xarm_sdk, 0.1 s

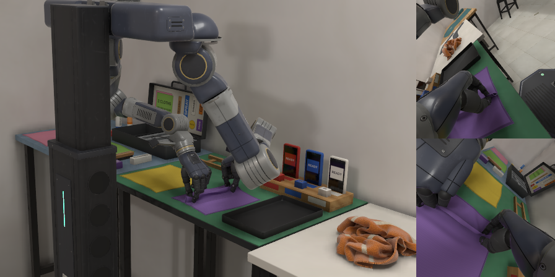R 399 -32 14, 0 -1 -100, 4 100 -1, 0, tips 16 39 123, 16 54 124, 7 44 63, -10 42 56, -22 41 52. L 240 -25 14, 0 1 -100, 4 100 1, 0, tips 16 -42 123, 16 -56 124, 7 -45 63, -10 -42 56, -22 -42 51. Base. Camera -834 -1268 628, 65 72 -25, 74 -67 2
right.set_servo_cartesian([398.8, -32.1, 14.1, -179.6, 0.0, 177.6])
right.set_gripper_position(0)
right.move_thumb(15.7, 39.0, 123.4)
right.move_index(16.4, 54.1, 124.3)
right.move_middle(6.8, 44.4, 63.3)
right.move_ring(-10.0, 42.3, 56.4)
right.move_little(-21.5, 41.3, 51.5)
left.set_servo_cartesian([240.2, -25.3, 13.9, 179.4, 0.0, 177.7])
left.set_gripper_position(0)
left.move_thumb(15.6, -41.8, 123.2)
left.move_index(16.3, -56.3, 124.0)
left.move_middle(6.9, -44.6, 63.3)
left.move_ring(-9.8, -42.4, 55.9)
left.move_little(-22.0, -41.8, 51.0)
base.move(0.0, 0.0, 0.0)

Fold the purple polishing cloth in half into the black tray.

right.set_servo_cartesian([398.9, -32.6, 16.0, -179.5, 0.0, 177.7])
right.move_thumb(16.7, 50.0, 119.4)
right.move_index(18.4, 42.6, 120.3)
right.move_middle(6.8, 44.8, 62.7)
right.move_ring(-10.5, 42.7, 56.1)
right.move_little(-21.3, 41.6, 51.3)
left.set_servo_cartesian([241.3, -24.2, 15.1, 179.1, -0.1, 177.7])
left.move_thumb(16.6, -53.2, 119.2)
left.move_index(18.3, -47.3, 121.0)
left.move_middle(6.9, -45.5, 62.3)
left.move_ring(-9.9, -42.6, 55.6)
left.move_little(-21.4, -41.3, 51.5)
base.move(-0.2, 0.2, 0.0)
